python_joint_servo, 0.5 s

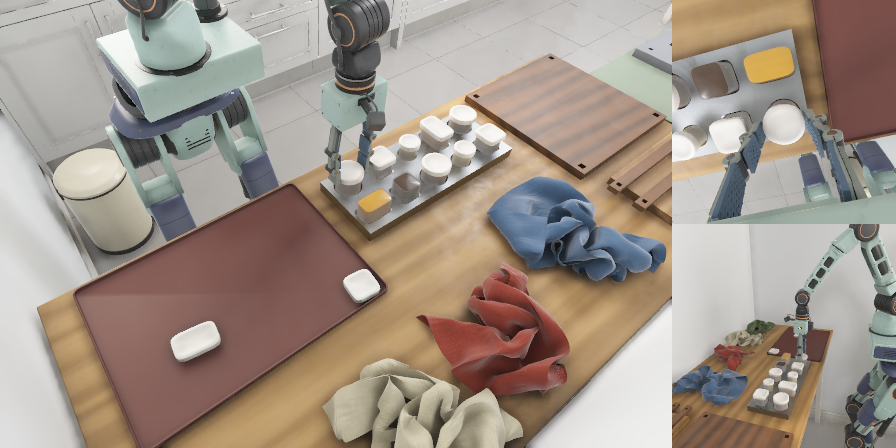R joints -37 27 -19 120 15 35 9, 412 149 79, 0 0 -100, 0 -100 0, 58. Torso joints 400. Base. Camera 868 -256 669, -48 40 -78, 62 79 2
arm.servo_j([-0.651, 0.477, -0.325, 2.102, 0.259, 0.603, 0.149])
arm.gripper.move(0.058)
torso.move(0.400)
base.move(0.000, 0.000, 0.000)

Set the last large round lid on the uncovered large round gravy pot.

arm.servo_j([-0.647, 0.486, -0.320, 2.104, 0.264, 0.590, 0.145])
arm.gripper.move(0.048)
